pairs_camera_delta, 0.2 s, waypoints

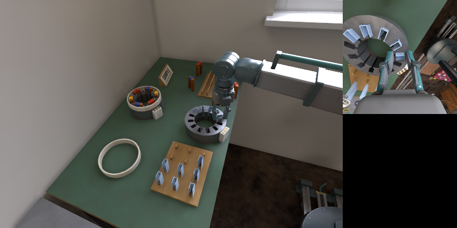R 199 5 752, 9 71 70, 99 -10 -3, 32. Base. Camera 620, -9 -70 -70

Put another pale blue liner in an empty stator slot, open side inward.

position x=-6 y=-11 z=-23 rotation rx=-0.2 ry=-1.6 rz=-1.6 | base forward=+0 left=+0 turn_left=+0.0
